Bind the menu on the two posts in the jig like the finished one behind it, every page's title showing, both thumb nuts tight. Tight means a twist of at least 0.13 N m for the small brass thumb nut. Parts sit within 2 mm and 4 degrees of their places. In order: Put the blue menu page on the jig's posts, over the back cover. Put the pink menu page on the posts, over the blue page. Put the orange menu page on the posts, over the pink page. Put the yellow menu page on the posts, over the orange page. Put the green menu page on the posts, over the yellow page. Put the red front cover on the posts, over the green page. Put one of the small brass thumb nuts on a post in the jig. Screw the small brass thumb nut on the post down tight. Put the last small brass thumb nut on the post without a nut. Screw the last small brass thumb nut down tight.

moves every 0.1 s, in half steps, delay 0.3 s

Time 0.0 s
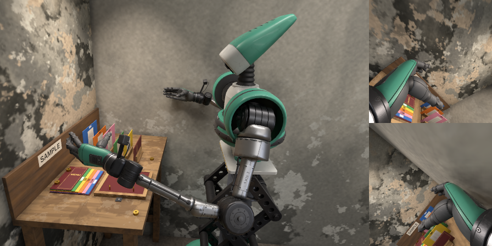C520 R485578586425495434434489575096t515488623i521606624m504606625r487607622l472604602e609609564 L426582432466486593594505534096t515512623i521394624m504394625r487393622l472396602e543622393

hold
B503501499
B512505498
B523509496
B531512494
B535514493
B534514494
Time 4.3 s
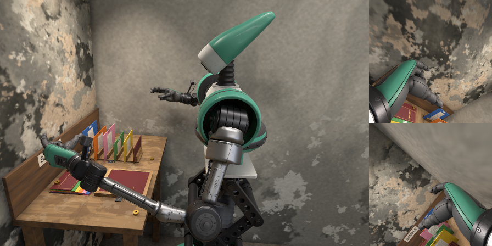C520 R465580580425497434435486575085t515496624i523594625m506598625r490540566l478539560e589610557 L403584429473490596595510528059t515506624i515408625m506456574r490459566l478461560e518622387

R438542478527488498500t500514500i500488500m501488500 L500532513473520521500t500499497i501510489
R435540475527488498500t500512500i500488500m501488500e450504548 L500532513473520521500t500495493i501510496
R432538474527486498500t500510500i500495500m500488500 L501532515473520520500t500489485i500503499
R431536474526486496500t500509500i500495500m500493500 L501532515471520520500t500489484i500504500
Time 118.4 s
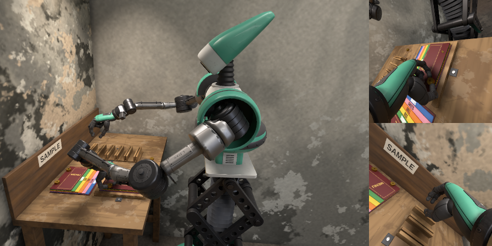C520 R395623528466594495407466487021t515529625i524565625m506565625r490540566l479539560e503594584 L430652459500600499445499416012t520472607i522436608m507455563r489458556l478458551e483602394

L499500498500400500500i497500500m500502507r500502507l501502506
L499500498502402499500m500500506
L500498500503404501500i498500499m500499504r500500503l500500503
L502498499501404502500i498500499r500500502l500500502
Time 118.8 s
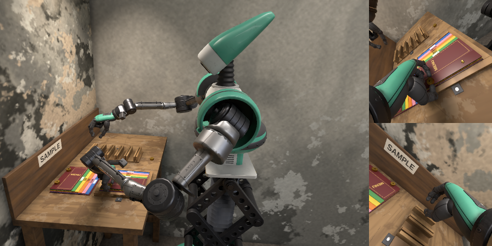C520 R395623528466594495407466487021t515529625i524565625m506565625r490540566l479539560e503594584 L430652458500600499517499401012t518473607i521434608m507457568r490459559l478459554e496606381

L502498499500402500500m500500502r500500502
L502498499500400500500
L500500500498400501500r500500501l501500501
L502500499498400501500
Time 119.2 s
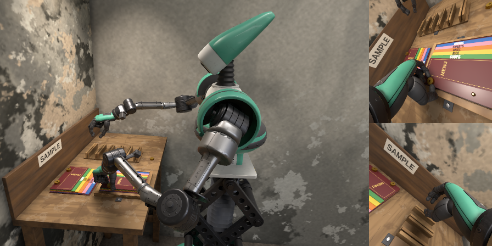C520 R395623528466594495407466487021t515529625i524565625m506565625r490540566l479539560e503594584 L430652458501600500577500437012t518473607i518434607m507456573r490460564l478460558e504611380

L503500501497400499500
L503500501497400499500
L503500503497400499500
L506498504497406499500
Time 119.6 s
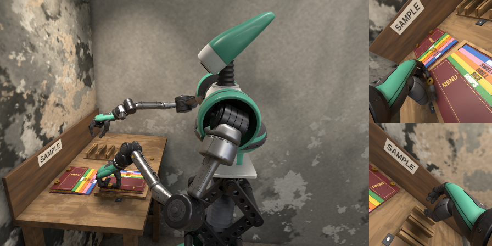C520 R395623528466594495407466487021t515529625i524565625m506565625r490540566l479539560e503594584 L430651457500600501600500506012t518472607i517434607m507457574r490460566l479461559e506621395

L506498504497440499500
hold
hold
hold
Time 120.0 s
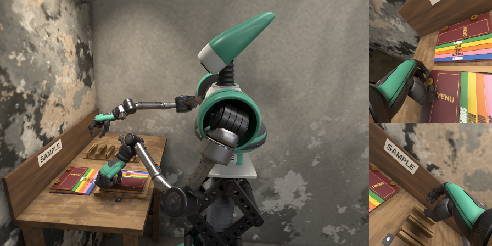C520 R395623528466594495407466487021t515529625i524565625m506565625r490540566l479539560e503594584 L431651458499600501573500568012t518472607i517434607m507457574r490460566l479461559e504625414

L500500500t499497499i500502500
L498502501499502498500t500494499i501505500
L500502500499510498500t500495500
L500500500500522500500t500497500i500502500
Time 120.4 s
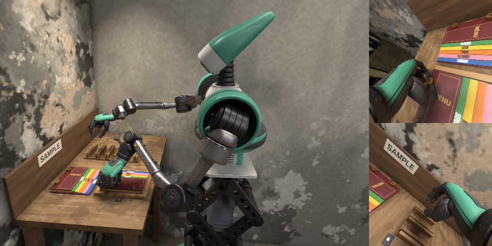C520 R395623528466594495407466487021t515529625i524565625m506565625r490540566l479539560e503594584 L431652458500600500571500571012t518472607i517434607m507457574r490460566l479461559e503625414

L499500498500552500500t500500499i500503499m500500499
L499502498500582500500t500494496i501508495m500500497r500500498l500500498e514486413
L499502498500596500500t501488493i503513492r500500497
L499502496500600500500t501486493i503513492m500500497l501500497
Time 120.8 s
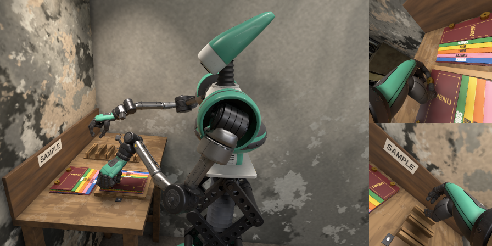C520 R395623528466594495407466487021t515529625i524565625m506565625r490540566l479539560e503594584 L430652458500600500579500561006t518468607i518437608m507457574r490460566l479461559e504625409

L497502497501600502500t501485493i503515493m500500497r500500497
L497502499502600499500m500500497r500500497l501499498e494450418
L498502501502600499500m500500497l500500498
L498504501502600499500i499514492m500500497r500499497l500500498
